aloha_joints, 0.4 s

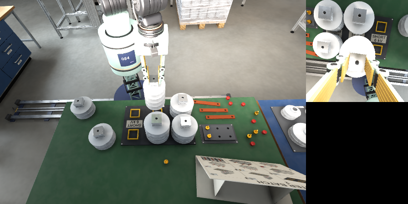R joints -7 22 128 -2 29 29, 592 61 321, 1 -2 -100, -34 -94 1, 40. Torso joints 202. Base. Camera 1078 -78 852, -56 14 -82, 32 94 -6
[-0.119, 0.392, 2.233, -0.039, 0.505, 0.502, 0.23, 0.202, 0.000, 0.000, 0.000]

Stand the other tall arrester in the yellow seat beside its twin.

[-0.120, 0.509, 2.267, 0.000, 0.364, 0.465, 0.16, 0.203, 0.000, 0.000, 0.000]
